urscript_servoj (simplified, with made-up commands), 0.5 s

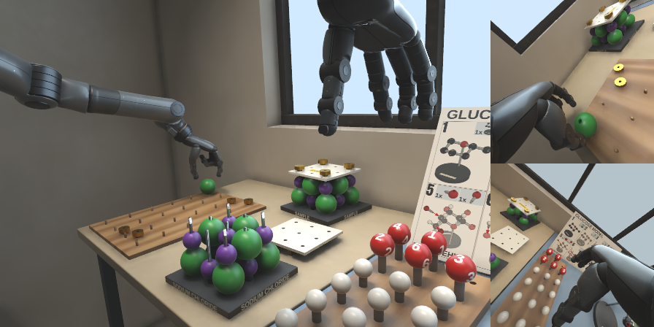R joints -5 135 -15 134 65 -21 72, 502 -340 293, 0 0 -100, 100 0 0, 96, tips 17 -13 122, 29 106 123, 6 107 125, -18 107 121. L joints 48 50 -50 52 86 -41 -21, 715 397 78, 0 -1 -100, -94 35 0, 36, tips 17 -10 124, 27 -82 125, 6 -44 75, -13 -40 67. Torso joints 734. Base. Camera 174 -570 329, 57 80 -20, 80 -59 -8
right: servoj([-0.0909, 2.3564, -0.2612, 2.3340, 1.1381, -0.3640, 1.2536])
right: rq_move(0)
right: set_thumb([0.017, -0.013, 0.122])
right: set_index([0.029, 0.106, 0.123])
right: set_middle([0.006, 0.107, 0.125])
right: set_ring([-0.018, 0.107, 0.121])
left: servoj([0.8416, 0.8711, -0.8795, 0.8994, 1.4996, -0.7119, -0.3734])
left: rq_move(158)
left: set_thumb([0.017, -0.010, 0.124])
left: set_index([0.027, -0.082, 0.125])
left: set_middle([0.006, -0.044, 0.075])
left: set_ring([-0.013, -0.040, 0.067])
set_torso([0.734])
set_base([0.000, 0.000, 0.0000])

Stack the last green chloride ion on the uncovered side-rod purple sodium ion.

right: servoj([-0.0888, 2.3565, -0.2635, 2.3349, 1.1370, -0.3638, 1.2542])
left: servoj([0.8397, 0.7817, -0.8628, 0.7619, 1.5270, -0.6796, -0.4807])
left: rq_move(176)
left: set_thumb([0.017, -0.014, 0.124])
left: set_index([0.026, -0.077, 0.125])
left: set_middle([0.006, -0.044, 0.074])
left: set_ring([-0.013, -0.040, 0.066])
set_base([0.000, 0.000, 0.0004])
